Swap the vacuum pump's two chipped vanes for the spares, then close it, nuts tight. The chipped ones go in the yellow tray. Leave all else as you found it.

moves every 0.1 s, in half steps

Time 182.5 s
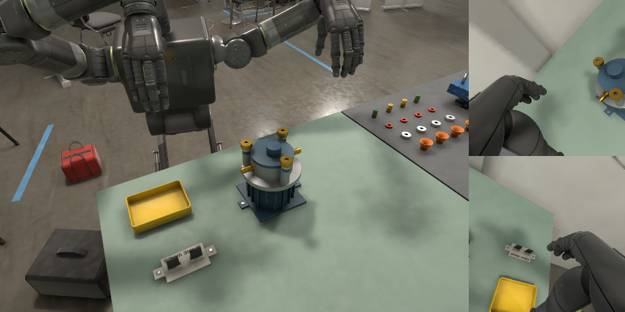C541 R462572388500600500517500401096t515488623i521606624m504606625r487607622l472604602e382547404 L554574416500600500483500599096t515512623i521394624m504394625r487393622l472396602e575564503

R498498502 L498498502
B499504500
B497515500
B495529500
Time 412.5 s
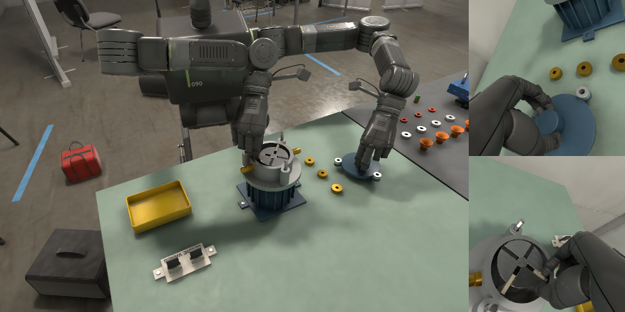C541 R511617389500600500473500404001t516535624i516558625m506544574r490540566l479539560e438560409 L586643406500600500555500584028t515475624i524432625m506432625r490457556l478458551e611590501

Ri500496500
R496498500t499504500i500496500
Rt500499500
Rt501504498i501496498m500500499r500500499l500500499
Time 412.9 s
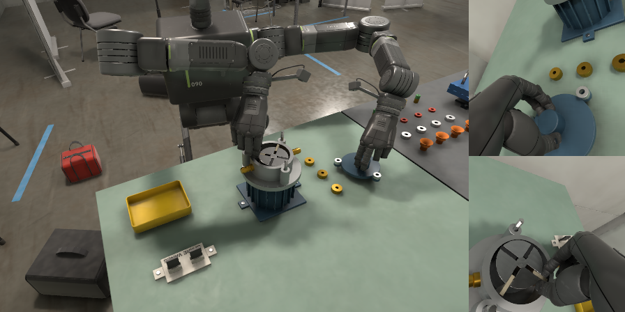C541 R511618389499600500473500404000t515537624i516555626m506544574r490540566l479539560e438560409 L586643406500600500555500584028t515475624i524432625m506432625r490457556l478458551e611590501

Rt501509497i502492497m500500497r500500497l501500497
Rt500508498i501494498
Rt500504499i500497499m500500497r500500497l501500497
R498494502t500503499m500500497r500500497
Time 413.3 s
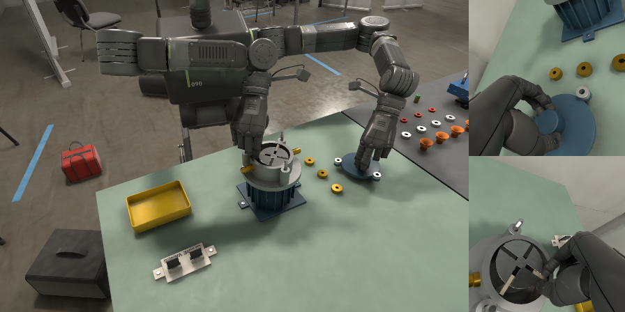C541 R511618389499600500473500404000t515538624i516554625m506544571r490540563l479539557e438560409 L586643406500600500555500584028t515475624i524432625m506432625r490457556l478458551e611590501

R498490502m500500497r500501498l500501498
R498484502
R498480502
R498476502
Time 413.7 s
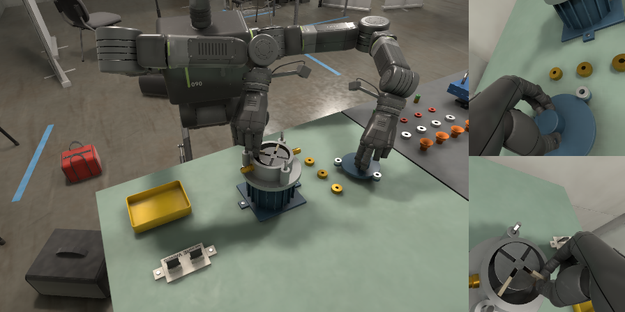C541 R511615389500600500473500404000t515538624i516555625m506544569r490541561l479540555e438559410 L586643406500600500555500584028t515475624i524432625m506432625r490457556l478458551e611590501

R498468502
R498458502
R496446502
R496450502
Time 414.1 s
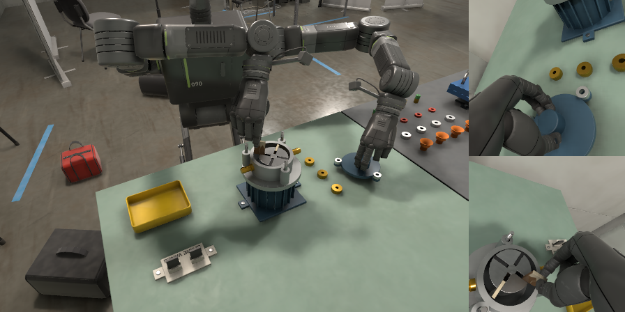C541 R511607389500600500473500404000t515538624i516554625m506544569r490541561l479540555e438556411 L586643406500600500555500584028t515475624i524432625m506432625r490457556l478458551e611590501

hold
R498490502
hold
hold
